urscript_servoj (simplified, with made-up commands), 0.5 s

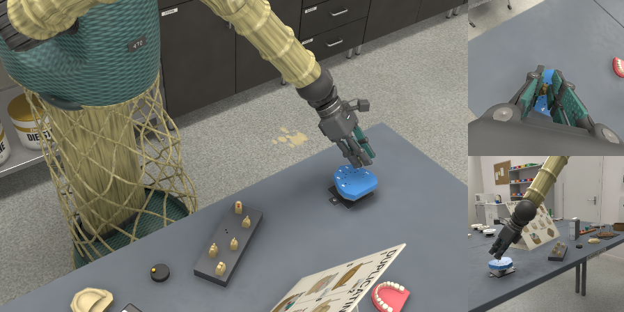R joints 125 -7 36 98 65 29 -70, 815 178 1056, 61 17 -78, 27 -96 0, 16. Torso joints 778. Base. Camera 1196 -724 1951, -48 54 -69, 75 67 0
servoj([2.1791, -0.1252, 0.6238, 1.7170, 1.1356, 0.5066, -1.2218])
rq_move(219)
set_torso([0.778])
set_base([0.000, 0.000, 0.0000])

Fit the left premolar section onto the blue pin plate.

servoj([2.1604, -0.1300, 0.6210, 1.7097, 1.1117, 0.5148, -1.2041])
rq_move(232)
